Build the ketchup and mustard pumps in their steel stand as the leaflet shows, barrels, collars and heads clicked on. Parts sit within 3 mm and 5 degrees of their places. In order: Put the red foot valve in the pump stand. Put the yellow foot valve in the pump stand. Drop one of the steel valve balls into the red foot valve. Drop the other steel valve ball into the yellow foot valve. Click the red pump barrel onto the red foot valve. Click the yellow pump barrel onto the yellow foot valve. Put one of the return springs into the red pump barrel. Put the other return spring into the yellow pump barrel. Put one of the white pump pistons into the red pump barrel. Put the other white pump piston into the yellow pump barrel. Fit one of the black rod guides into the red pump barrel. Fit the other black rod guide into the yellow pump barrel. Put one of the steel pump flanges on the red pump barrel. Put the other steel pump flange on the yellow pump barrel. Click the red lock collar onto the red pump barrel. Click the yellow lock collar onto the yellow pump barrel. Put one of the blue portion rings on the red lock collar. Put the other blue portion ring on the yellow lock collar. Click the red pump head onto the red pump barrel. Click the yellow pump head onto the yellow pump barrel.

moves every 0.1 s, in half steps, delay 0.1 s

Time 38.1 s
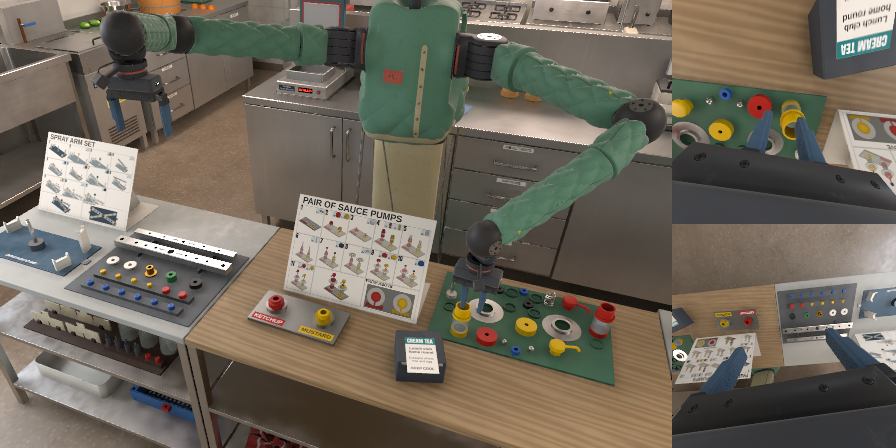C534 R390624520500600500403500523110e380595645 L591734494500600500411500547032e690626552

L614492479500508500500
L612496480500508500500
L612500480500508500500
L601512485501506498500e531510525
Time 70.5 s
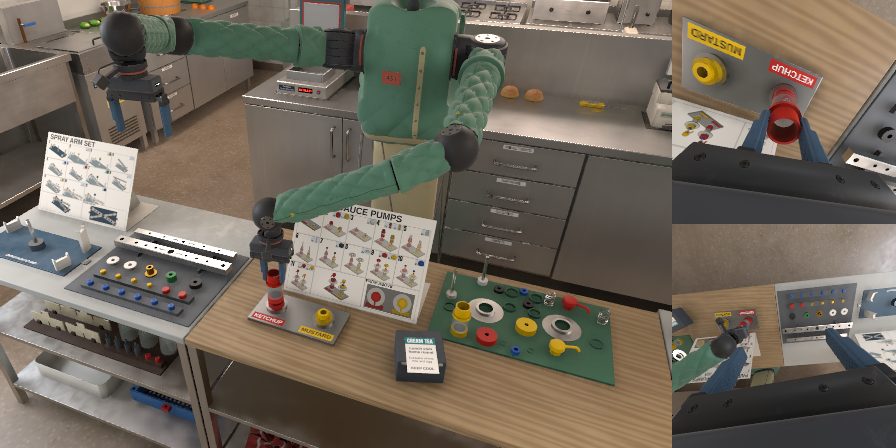C534 R390624520500600500403500523110e380596644 L456738526500600500403500524039e576640542

L504514502
L504516502
L502518501
L504520502
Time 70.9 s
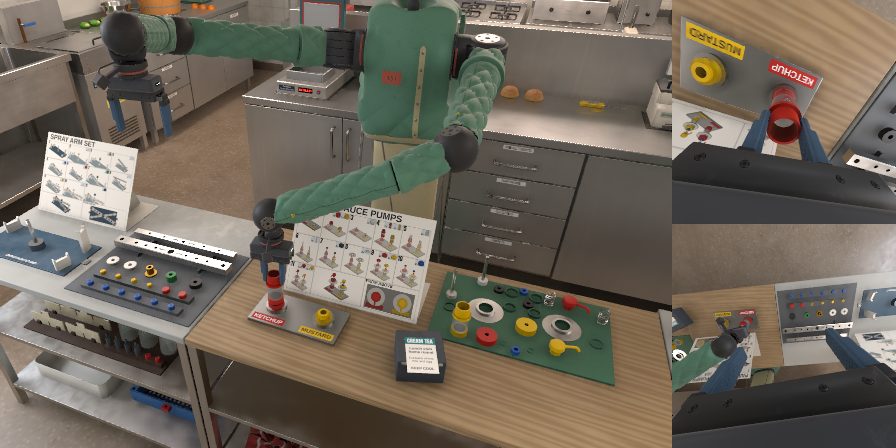C534 R390624520500600500403500523110e381596644 L456739526500600500403500524039e576641542

hold
hold
L504506502
L504498502
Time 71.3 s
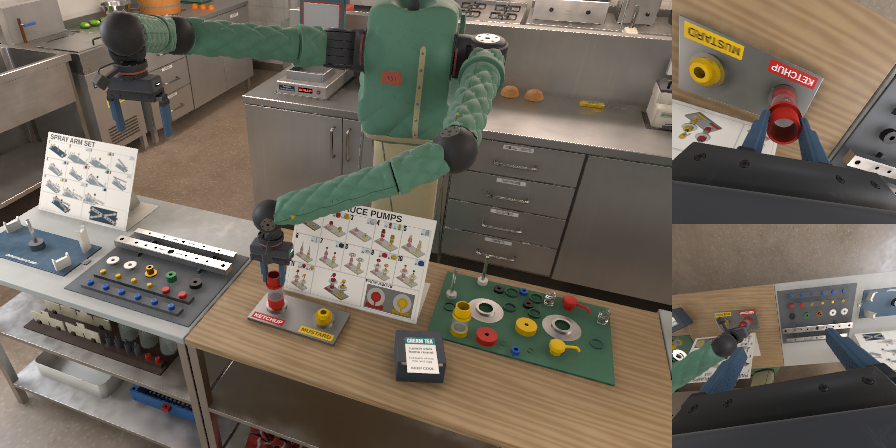C534 R390624520500600500403500523110e381596644 L456739526500600500403500524039e576642542

L504492502
L504488502
hold
L503490503
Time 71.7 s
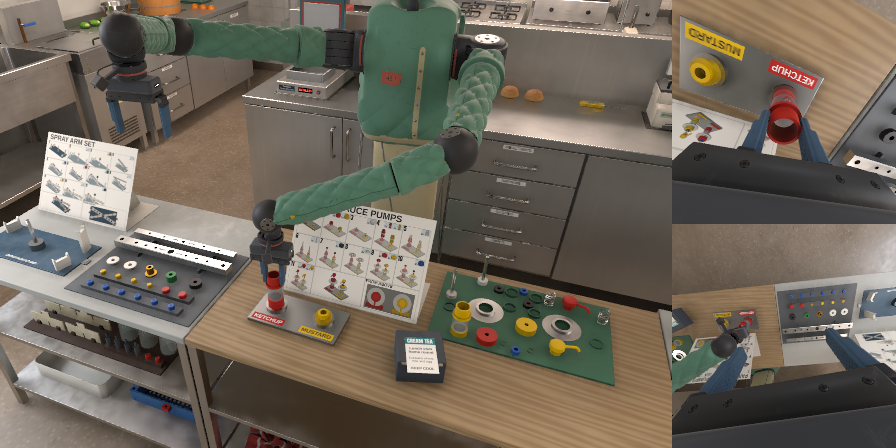C534 R390624519500600500403500523110e381596644 L456739526500600500403500524039e576642542

hold
hold
hold
L504500502
